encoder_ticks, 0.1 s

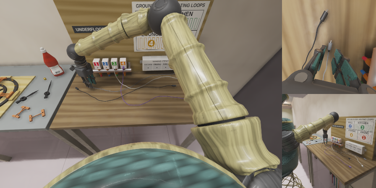R joints 111 1 59 82 -62 -65 10, 754 201 49, 0 0 -100, 85 -52 0, 28. Torso joints 599. Base. Head -12 49. Camera 126 -17 594, 64 -14 -76, -22 -98 0
3315,2057,2714,2979,1344,1308,2163,28,599,0,0,2048,1907,2609

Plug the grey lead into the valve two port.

3298,2057,2719,2979,1319,1311,2107,28,599,0,0,2048,1908,2609
